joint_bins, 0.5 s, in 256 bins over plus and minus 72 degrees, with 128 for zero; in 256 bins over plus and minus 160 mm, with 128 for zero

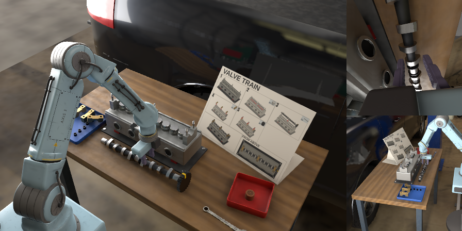R joints -17 35 -32 122 21 34 45, 480 -69 68, 0 -6 -100, -100 1 0, 36. Torso joints 493. Base. Camera -224 -666 1030, 63 44 -64, 57 -82 0

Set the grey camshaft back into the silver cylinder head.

132 128 132 128 130 128 125 104 128 128 128 128
